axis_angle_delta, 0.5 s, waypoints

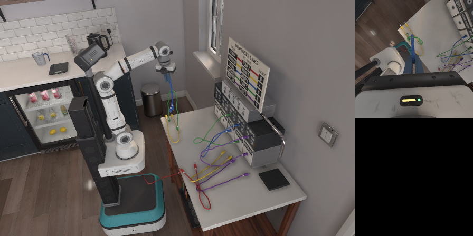R 388 120 1211, 6 15 -99, 92 -40 0, 5. Base. Camera 333 -1244 1997, 6 78 -63, 99 -12 -6

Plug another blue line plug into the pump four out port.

position: 13.5 5.0 1.8; rotation: 0.44 -0.26 -0.86 11.0; gripper: 0.0
base: 0.0 0.0 0.0
